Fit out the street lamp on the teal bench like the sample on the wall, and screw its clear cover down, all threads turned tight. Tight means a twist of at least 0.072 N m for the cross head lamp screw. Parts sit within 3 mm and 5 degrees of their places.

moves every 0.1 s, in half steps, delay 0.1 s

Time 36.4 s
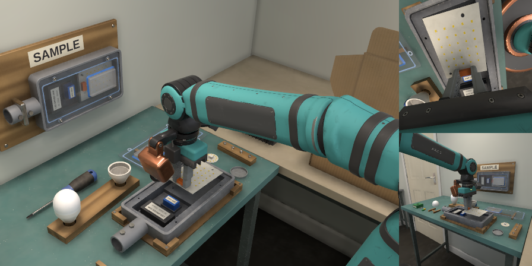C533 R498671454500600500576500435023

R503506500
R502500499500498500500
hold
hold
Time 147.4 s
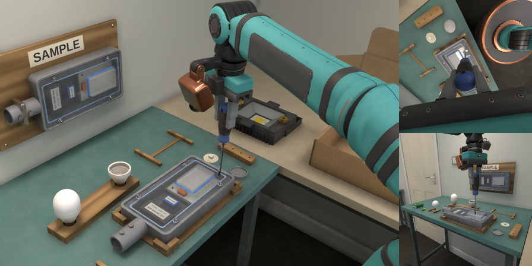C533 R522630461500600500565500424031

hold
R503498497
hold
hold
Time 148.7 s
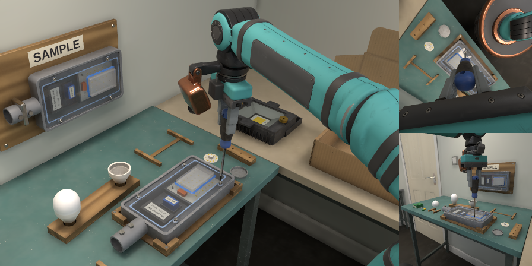C533 R522634460500600500540500408031

R501508498500522500500
R501502498500548500500
R501502498500586500500
R501500498500616500500
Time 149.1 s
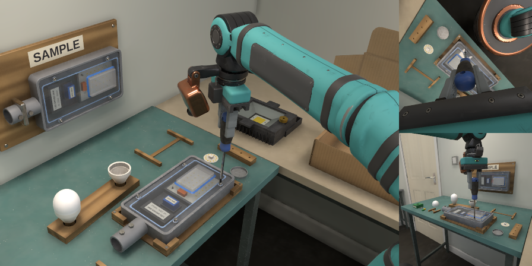C533 R522636460500600500526500403031

R500502498500636500500
R500502498500644500500
R500502498500648500500
R501502497500650500500
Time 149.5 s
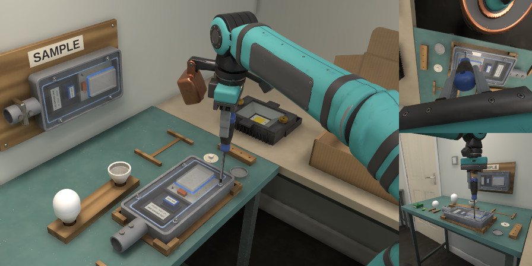C533 R522636460500600500465500406031

R501502497500650500500
R500502497500650500500
R500502497500650500500
R499502497500650500500
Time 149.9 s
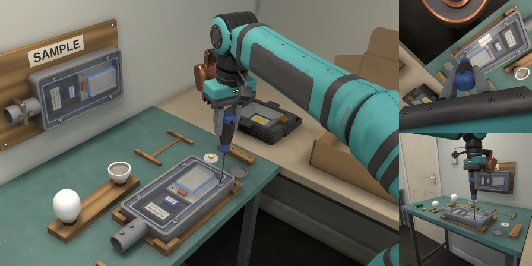C533 R522636460500600500405500470031

R500502498500650500500
R500502498500652500500
R500502498500652500500
R499502498500650500500
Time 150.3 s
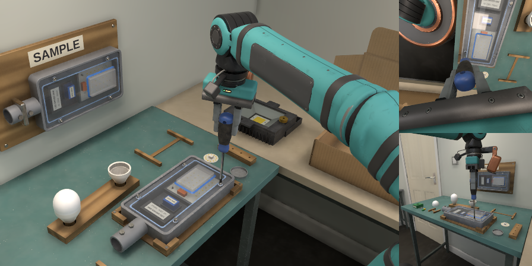C533 R522636460500600500408500540031

R500500500500650500500
R500502500499650501500
R500502500499650502500
R501502498499650502500
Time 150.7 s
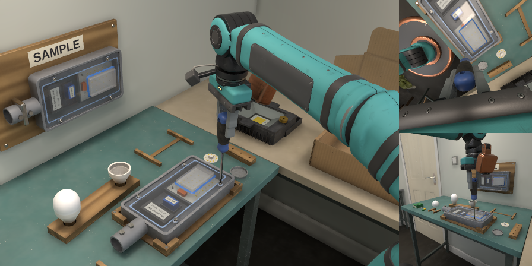C533 R522636460500600500476500597031

R500500498500650500500
R502502500500650500500
R502500499500640500500
R502496499498582501500
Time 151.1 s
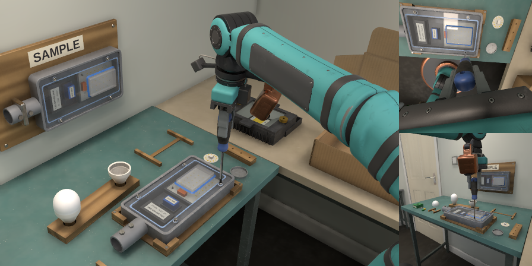C533 R522636460500600500554500584031

R502494499500512500500
R501492499500440500500
R500492497500394500500
R500494497500368500500
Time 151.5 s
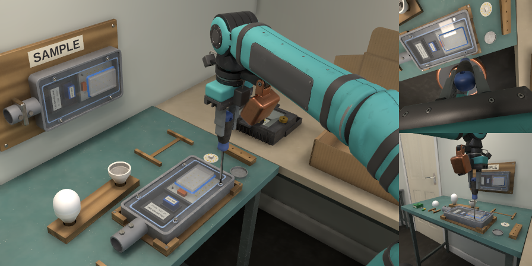C533 R522635460500600500559500580031

R501496497500358500500
R501498497500354500500
R502498498500352500500
R500498498502350500500
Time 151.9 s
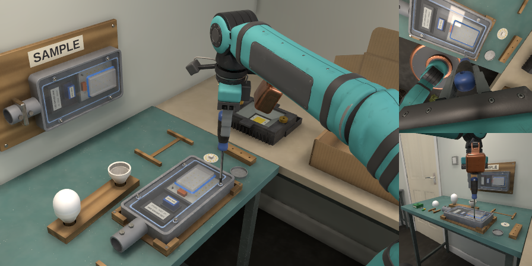C533 R522635460500600500487501599031

R500498498502350500500
R502498496502352501500
R502498497500352500500
R502498496500352500500
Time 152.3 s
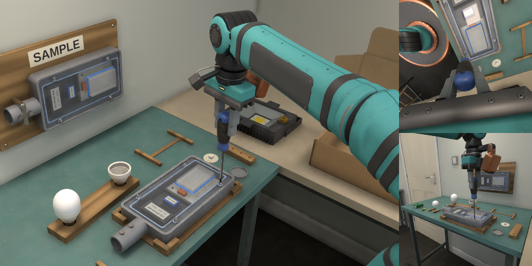C533 R522635460500600500419500559031

R501498497500350500500
R501496497500350500500
R502496498500350500500
R502496498500352500500
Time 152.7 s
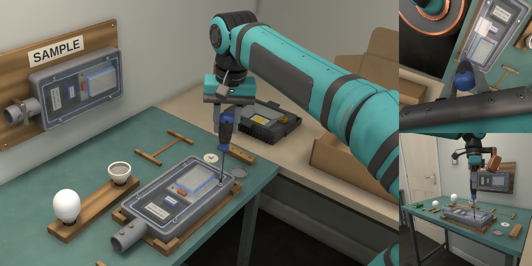C533 R522635460500600500402500481031

R502498499499352502500
R503498499499352502500
R503498500500350500500
R502498499500350500500
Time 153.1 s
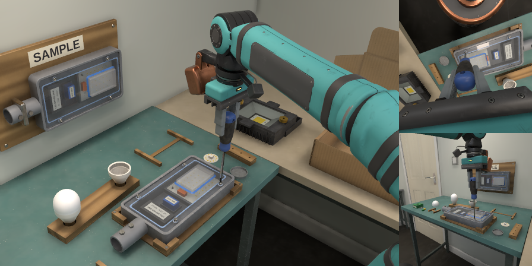C533 R522635460500600500438500422031

R501498497500350500500
R501498498500350500500
R502498498500350500500
R502502500500350500500
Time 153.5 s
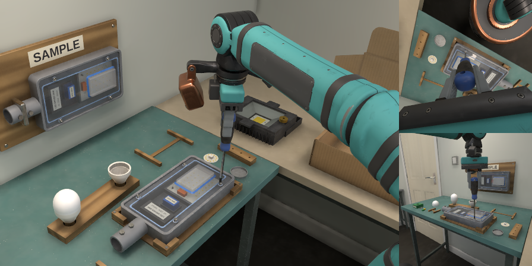C533 R522635460500600500514500401031

R500504500500356500500
R500504500498406499500
R500502497500474500500
R500500497500548500500
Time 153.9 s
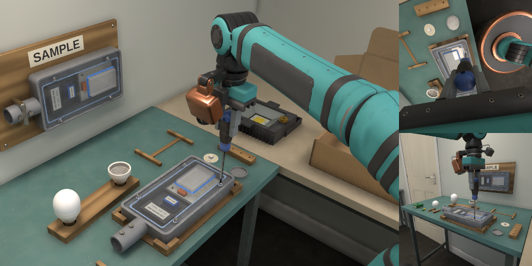C533 R522636460500600500578500438031

R500500497500600500500
R500502497500630500500
R501502498500644500500
R502502497500648500500
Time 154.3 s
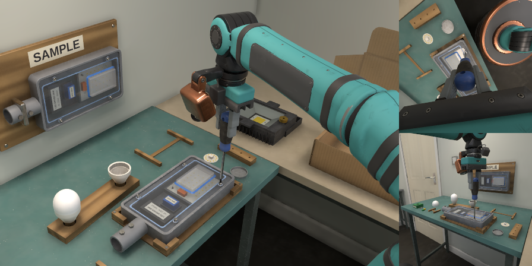C533 R522636460500600500550500414031

R501502496500650500500
R501500496500650500500
R500502498500650500500
R501502498500650500500
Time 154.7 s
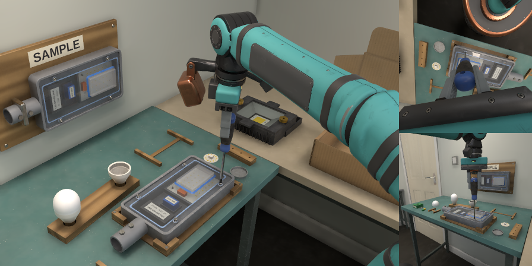C533 R522636460500600500463500407031

R501502497500650500500
R500500497500650500500
R500500497500650500500
R499502497500650500500
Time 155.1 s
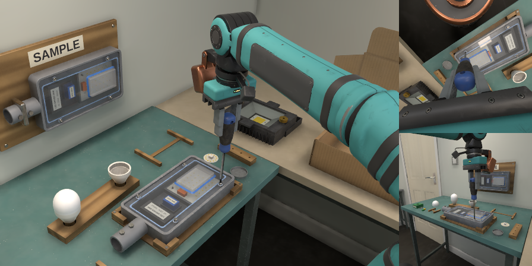C533 R522636460500600500407500463031

R501502498500650500500
R500502498500652500500
R500502498500652500500
R500502500500650500500
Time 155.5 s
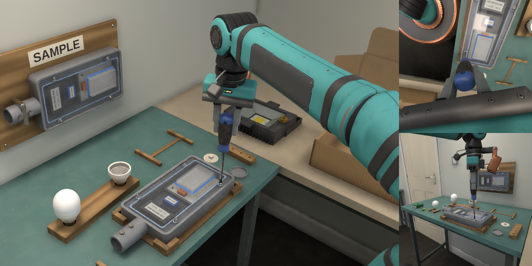C533 R522636460500600500410500543031

R500502500500650500500
R500502500499650501500
R501502498500650500500
R501502498500650500500
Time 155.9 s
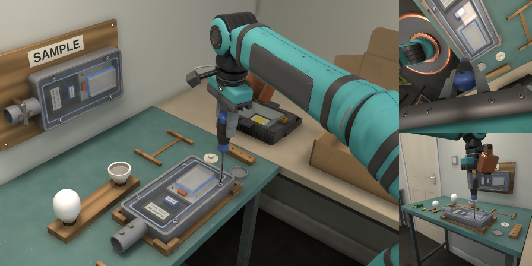C533 R522636460500600500469500595031

R500502498500650500500
R502502500500650500500
R502502500498650500500
R502502499498622501500
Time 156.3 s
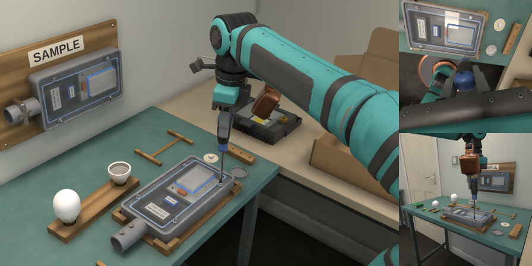C533 R522636460500600500548500588031

R502502499500578500500
R501500499500538500500
hold
hold
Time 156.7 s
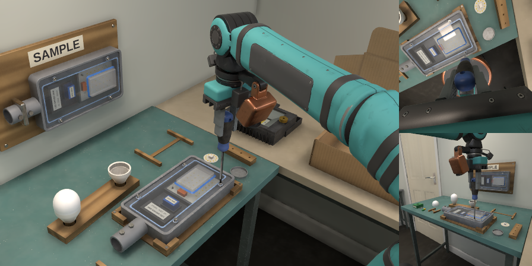C533 R522636460500600500580500560031

hold
R501500498500496500500
R501496498500476500500
R500492497500450500500
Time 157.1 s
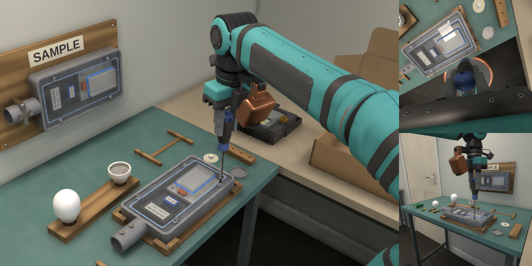C533 R522636460500600500581500559031

R500492497500414500500
R500492497500384500500
R500496497500364500500
R501496497500356500500
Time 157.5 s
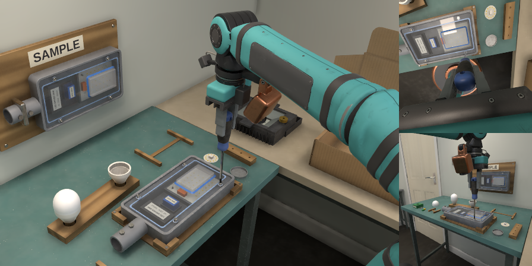C533 R522635460500600500545500589031

R501498497500352500500
R502498498500352502500
R502498498502352502500
R501498496502352500500
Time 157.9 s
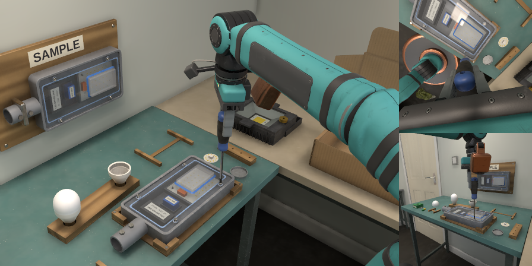C533 R522635460500600499477501597031

R502496496502352501500
R502496497500350500500
R501496499500350500500
R502498499500350500500
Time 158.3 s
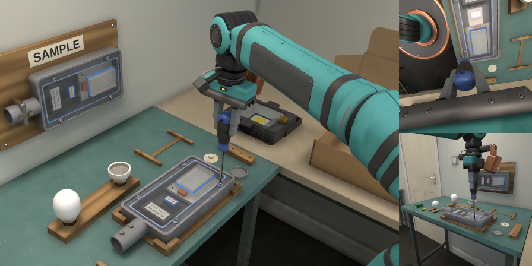C533 R522635460500600500414500550031

R501498497500350500500
R502498498500352500500
R502498498500352502500
R502498499499352502500
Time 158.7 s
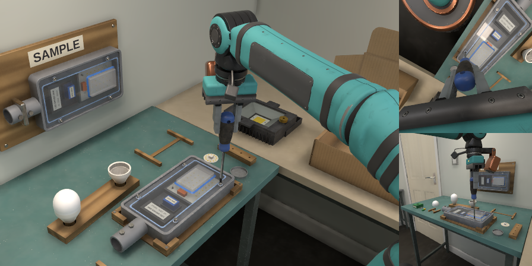C533 R522635460501600500404500471031

R503498499499350502500
R501498498500350500500
R502498499500350500500
R501498497500350500500
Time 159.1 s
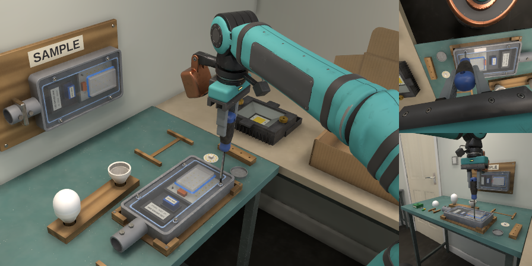C533 R522635460500600500455500411031

R501496498500350500500
R502498498500350500500
R502500498500352500500
R501506498500356500500
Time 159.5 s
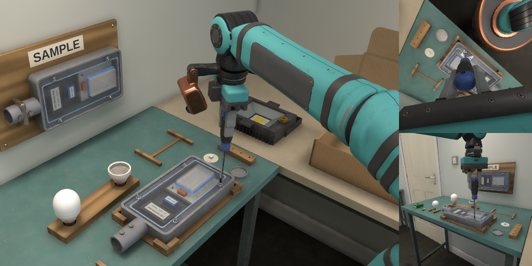C533 R522635460500600500544500410031

R501506498500406500500
R501502499500474500500
R502500499500548500500
R502500499500600500500
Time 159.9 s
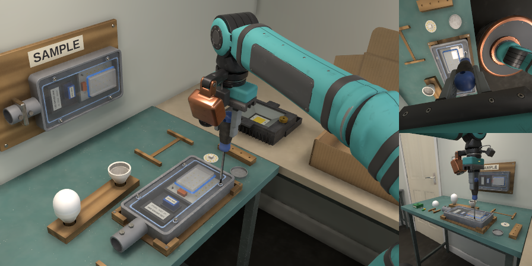C533 R522636460500600500579500438031

R500500497500630500500
R500500497500644500500
R501500498500650500500
R501500498500652500500
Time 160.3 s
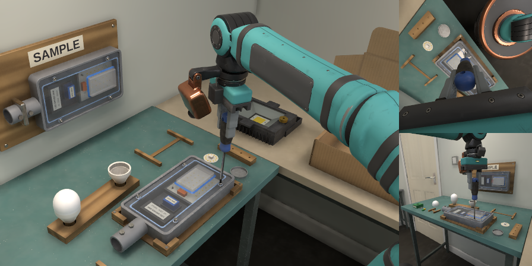C533 R522636460500600500533500406031

R500500498500652500500
R500500498500652500500
R501500498500650500500
R501500497500650500500
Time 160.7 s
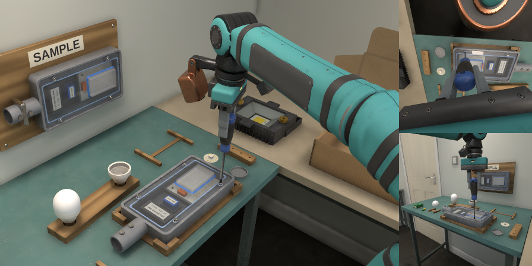C533 R522636460500600500445500417031

R500500497500650500500
R500500497500650500500
R499500497500650500500
R499500498500650500500
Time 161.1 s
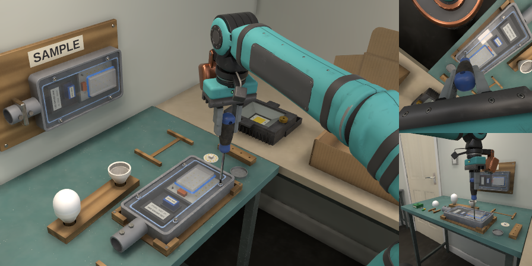C533 R522636460500600500404500473031

R500500498500650500500
R500500498500650500500
R499500498500650500500
R499500498500650500500
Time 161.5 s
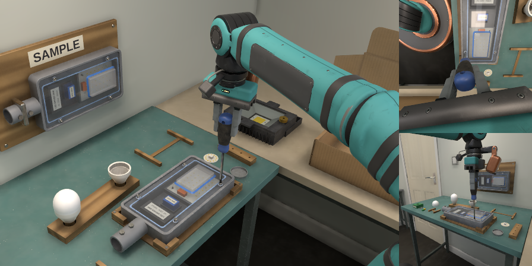C533 R522636460500600500415500552031

R500500500500650500500
R501500498500648500500
R501500498500648500500
R502500498500650500500
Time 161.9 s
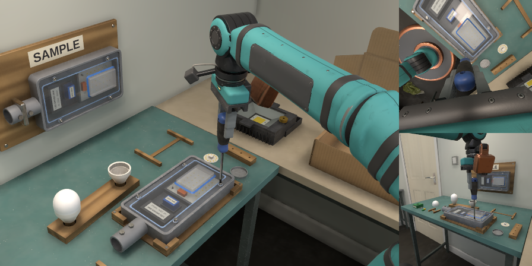C533 R522636460500600500489500599031

R502500500500650500500
R502500500498650500500
R502498499498606501500
R502494499500540500500
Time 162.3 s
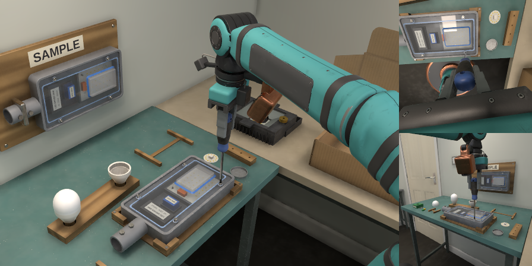C533 R522636460500600500565500576031

R501492499500464500500
R500492497500408500500
R500494497500374500500
R500496497500358500500
